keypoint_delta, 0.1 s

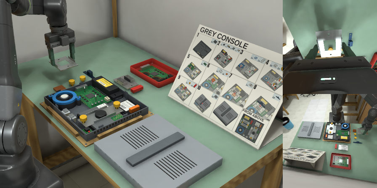R -322 643 1341, 0 100 0, 78 0 63, 79. Base. Camera 734, 0 52 86, 100 0 0

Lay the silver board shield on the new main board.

R530499463507499507492499494 B500500500
